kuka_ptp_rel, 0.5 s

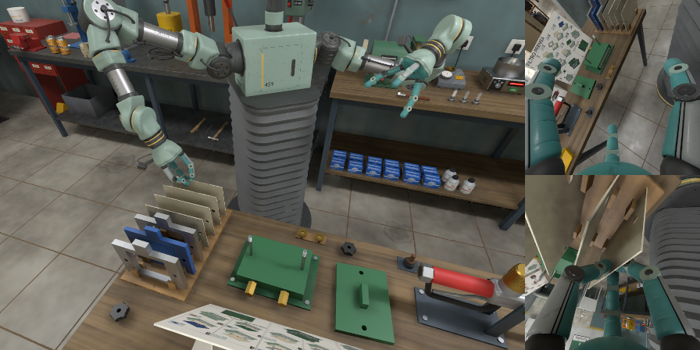R joints -15 122 -33 123 -29 19 0, 329 -408 147, 26 39 -88, -81 59 2, 2, tips 0 -9 147, 8 5 146, -7 5 147. L joints 62 57 -22 111 -98 108 -149, 434 218 403, 14 -78 -61, -98 -18 0, 142, tips 0 82 147, 71 -41 147, -71 -41 147. Torso joints 399. Base. Camera 1038 -381 747, -72 24 -66, 32 95 0

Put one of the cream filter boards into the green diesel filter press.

R: PTP_REL {A1 6.02, A2 3.74, A3 -1.84, A4 1.13, A5 1.05, A6 5.00, A7 -0.39}
R: GRIP(0.0)
R: SET_thumb({thumb_x 0.0, thumb_y 3.8, thumb_z -2.0})
R: SET_index({index_x -3.1, index_y -2.9, index_z -2.4})
R: SET_middle({middle_x 4.4, middle_y -2.3, middle_z -2.5})
L: PTP_REL {A1 -0.04, A2 0.04, A3 0.05, A4 0.04, A5 0.04, A6 -0.01, A7 0.00}
